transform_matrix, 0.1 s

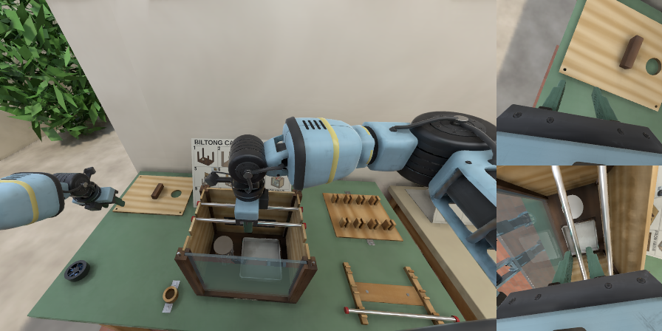R 419 -35 243, 0 -1 -100, 99 -16 0, 26. L 650 473 85, 38 0 -92, 0 -100 0, 50. Base. Head -6 40. Camera 156 -8 659, 76 -7 -64, -10 -100 0
right matrix: 0.164 0.986 -0.002 0.419 0.986 -0.164 -0.009 -0.035 -0.009 0.000 -1.000 0.243; gripper: 0.026
left matrix: 0.924 0.005 0.383 0.650 0.005 -1.000 0.001 0.473 0.383 0.000 -0.924 0.085; gripper: 0.050
base: 0.000 0.000 0.000
head: -0.098 0.701

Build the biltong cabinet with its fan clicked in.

right matrix: 0.164 0.987 -0.003 0.419 0.986 -0.164 -0.011 -0.035 -0.011 -0.001 -1.000 0.252
left matrix: 0.924 0.005 0.383 0.650 0.005 -1.000 0.002 0.473 0.383 0.000 -0.924 0.085
head: -0.099 0.703
